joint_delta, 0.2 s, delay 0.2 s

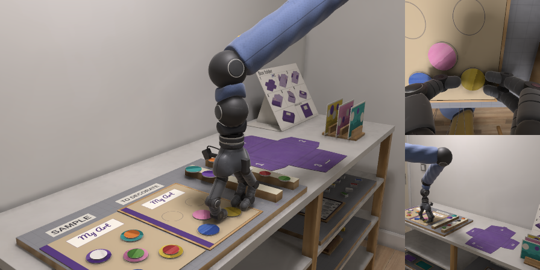R joints 81 80 -115 109 -60 -13 -115, 504 -608 24, -2 -2 -100, -63 -78 3, 44, tips 0 -34 159, 15 33 160, -15 33 160. Torso joints 841. Base. Camera 544 316 495, 4 -96 -28, -100 -4 0

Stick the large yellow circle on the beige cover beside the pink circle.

R505502503503482497505503t500498500i500500500m500501500 B500500500
